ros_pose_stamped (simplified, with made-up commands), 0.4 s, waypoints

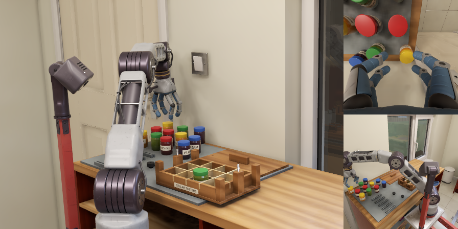R 827 473 113, 12 1 -99, -13 99 -1, 53, tips 19 -34 146, 18 34 146, -18 34 146, -18 -34 146. Base. Camera -418 -1314 601, 56 80 -22, 81 -59 -5
pose: {position: {x: 0.8268, y: 0.4729, z: 0.1128}, orientation: {x: -0.066, y: 0.996, z: 0.000, w: 0.058}}
gripper: {position: 0.0527}
thumb: {thumb_x: 0.0188, thumb_y: -0.0343, thumb_z: 0.1460}
index: {index_x: 0.0184, index_y: 0.0344, index_z: 0.1459}
middle: {middle_x: -0.0184, middle_y: 0.0341, middle_z: 0.1463}
ring: {ring_x: -0.0184, ring_y: -0.0339, ring_z: 0.1462}
base: {forward: 0.0000, left: 0.0000, turn_left: 0.000}

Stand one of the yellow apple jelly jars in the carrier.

pose: {position: {x: 0.8361, y: 0.4902, z: 0.0925}, orientation: {x: -0.068, y: 0.996, z: 0.002, w: 0.055}}
gripper: {position: 0.0532}
thumb: {thumb_x: 0.0184, thumb_y: -0.0347, thumb_z: 0.1460}
index: {index_x: 0.0184, index_y: 0.0350, index_z: 0.1459}
middle: {middle_x: -0.0184, middle_y: 0.0343, middle_z: 0.1463}
ring: {ring_x: -0.0184, ring_y: -0.0347, ring_z: 0.1461}
base: {forward: 0.0003, left: 0.0000, turn_left: 0.000}
